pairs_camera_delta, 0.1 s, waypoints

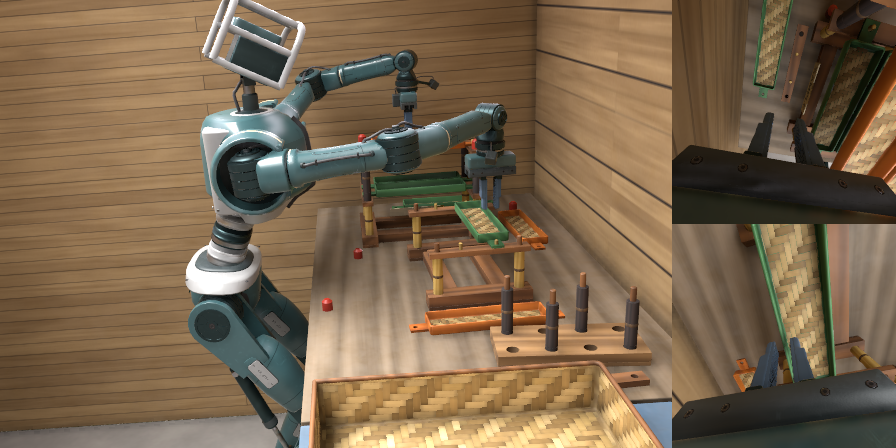R 370 -49 1670, 7 95 32, -100 8 -2, 18. L 220 -282 2111, 7 95 31, -1 31 -95, 28. Base. Camera 1478, -8 -95 -31

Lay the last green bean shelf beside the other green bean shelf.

R: position x=+0 y=-1 z=+0 rotation rx=-0.4 ry=+0.2 rz=-0.3 | L: position x=+71 y=+65 z=+45 rotation rx=+0.7 ry=+0.7 rz=+0.1 | base forward=+0 left=+0 turn_left=+0.0
